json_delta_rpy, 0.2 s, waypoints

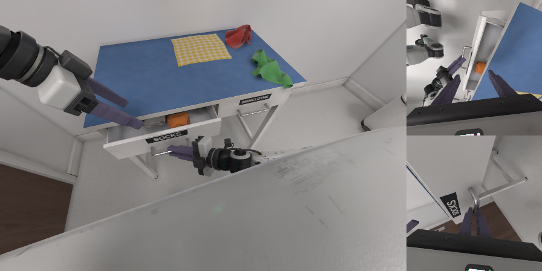R 390 16 661, 59 72 -37, -55 2 -84, 12. L 431 85 859, 15 -40 -91, 94 34 0, 86. Base. Head -19 58. Camera 135 -22 1138, 50 -17 -85, -32 -95 0

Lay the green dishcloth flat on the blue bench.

{"right": {"position": {"x": 18.1, "y": -0.7, "z": 0.0}, "rotation": {"roll": -0.4, "pitch": -0.2, "yaw": -1.1}, "grip": 0.00}, "left": {"position": {"x": 0.1, "y": 0.2, "z": -0.2}}, "base": {"forward": 0.2, "left": 0.0, "turn_left": 0.0}}
